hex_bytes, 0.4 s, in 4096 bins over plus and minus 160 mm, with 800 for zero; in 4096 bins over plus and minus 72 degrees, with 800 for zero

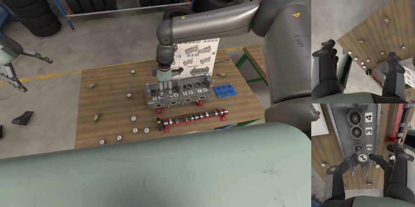R 41 572 396, 0 100 -1, 21 -1 -98, 27, tips 0 -24 145, 23 77 146, 0 21 146, -23 77 146. L -493 383 327, 0 100 0, 43 0 90, 126, tips 0 76 145, 23 -74 147, 0 -74 147, -23 -74 147. Base. Camera 783, 0 90 44, 100 0 0

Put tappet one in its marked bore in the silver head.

64C766970800800800E698008008008008008008008008008008008008087FB803800800800000800800800800800800800800800800800800800800800
